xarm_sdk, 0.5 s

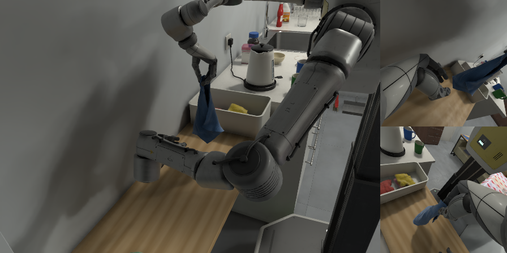R 504 90 382, 17 0 -98, -90 -42 -16, 0, tips 18 48 133, 18 63 136, 6 57 134, -11 55 131. L 534 257 206, -45 -83 -34, -89 43 13, 22, tips 15 -31 134, 25 -70 135, 7 -70 135, -11 -70 131. Camera 139 1014 818, 35 -77 -54, -92 -38 -6
right.set_servo_cartesian([504.4, 90.0, 382.2, -170.8, -4.1, -65.7])
right.set_gripper_position(0)
right.move_thumb(18.2, 48.0, 133.0)
right.move_index(18.0, 63.2, 136.1)
right.move_middle(5.9, 57.0, 133.9)
right.move_ring(-11.0, 54.5, 131.3)
left.set_servo_cartesian([534.2, 257.4, 206.0, 158.7, -68.6, -95.8])
left.set_gripper_position(182)
left.move_thumb(15.4, -31.5, 134.1)
left.move_index(25.2, -69.9, 135.1)
left.move_middle(6.8, -69.9, 135.1)
left.move_ring(-11.3, -70.4, 131.2)

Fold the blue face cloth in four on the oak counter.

right.set_servo_cartesian([500.3, 89.6, 382.1, -170.6, -3.9, -53.2])
right.move_thumb(21.1, 76.4, 118.2)
right.move_index(21.0, 40.4, 126.7)
right.move_middle(6.0, 50.5, 131.0)
left.set_servo_cartesian([536.4, 253.8, 205.7, 158.5, -68.8, -97.6])
left.set_gripper_position(181)
left.move_thumb(15.5, -30.8, 134.1)
left.move_index(25.2, -69.6, 135.0)
left.move_middle(7.4, -70.0, 135.5)
